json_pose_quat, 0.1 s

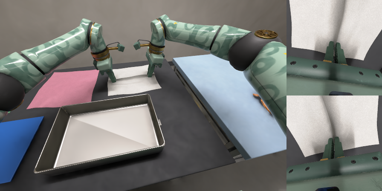R 664 -141 15, 0 18 -98, 100 1 0, 5. L 661 46 15, 1 -16 -99, -100 0 -1, 6. Base. Camera 225 -16 345, 66 -14 -74, -20 -98 0
{"right": {"position": [0.664, -0.141, 0.015], "rotation": [0.063, -0.699, -0.709, -0.062], "gripper": 0.005}, "left": {"position": [0.661, 0.046, 0.015], "rotation": [0.051, 0.705, -0.705, 0.060], "gripper": 0.006}, "base": [0.000, 0.000, 0.000]}

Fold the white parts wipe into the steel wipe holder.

{"right": {"position": [0.666, -0.141, 0.010], "rotation": [0.064, -0.699, -0.709, -0.061], "gripper": 0.006}, "left": {"position": [0.665, 0.047, 0.011], "rotation": [0.049, 0.705, -0.705, 0.061], "gripper": 0.007}}
